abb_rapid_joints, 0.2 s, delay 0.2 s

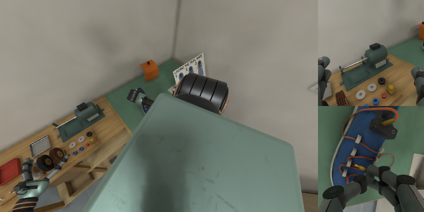R joints -2 20 95 -9 -94 97, 406 -462 928, -1 -48 -88, -12 -87 48, 0, tips 0 -3 144, 12 2 146, -12 1 145. L joints 5 12 87 86 -53 -1, 588 134 1075, 62 -76 -19, -78 -59 -20, 126, tips 0 75 145, 12 -74 147, -12 -74 147. Torso joints 901. Base. Head -62 57. Camera 85 -62 1649, 25 -48 -84, -89 -46 0
T_ROB_R: MoveAbsJ [-1.7,20.0,94.5,-8.9,-93.7,97.1], vmax, fine, tool0;
T_ROB_R: g_MoveTo 0.0;
T_ROB_R: Set_thumb [0.0,-3.1,143.5];
T_ROB_R: Set_index [11.5,2.1,145.5];
T_ROB_R: Set_middle [-11.5,0.9,145.2];
T_ROB_L: MoveAbsJ [4.7,11.8,87.1,86.4,-52.8,-1.2], vmax, fine, tool0;
T_ROB_L: g_MoveTo 126.1;
T_ROB_L: Set_thumb [0.0,75.1,145.4];
T_ROB_L: Set_index [11.5,-74.1,146.5];
T_ROB_L: Set_middle [-11.5,-74.1,146.5];
Set_torso [901.1];
Set_base [0.0,0.0,0.0];
Set_head [-62.4,57.2];

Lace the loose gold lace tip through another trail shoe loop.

T_ROB_R: MoveAbsJ [-1.9,20.3,94.4,-8.6,-93.5,97.0], vmax, fine, tool0;
T_ROB_R: Set_thumb [0.0,12.7,134.5];
T_ROB_R: Set_index [11.5,-10.3,139.1];
T_ROB_R: Set_middle [-11.5,-11.2,139.1];
Set_head [-62.3,57.2];
